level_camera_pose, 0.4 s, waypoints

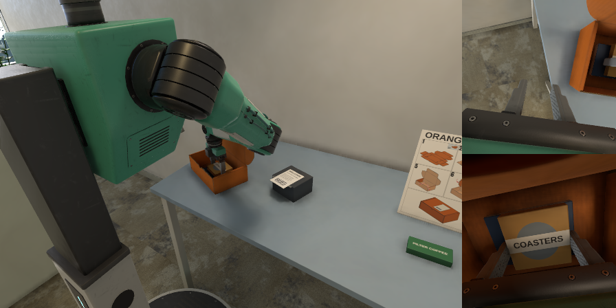R -115 673 1076, 1 100 0, 50 0 -87, 89. L -296 534 1247, 22 97 13, 49 1 -87, 37. Base. Camera 712, -4 49 87, 100 8 0
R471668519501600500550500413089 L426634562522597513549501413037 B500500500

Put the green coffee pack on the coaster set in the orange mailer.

R471670519500600500549500413100
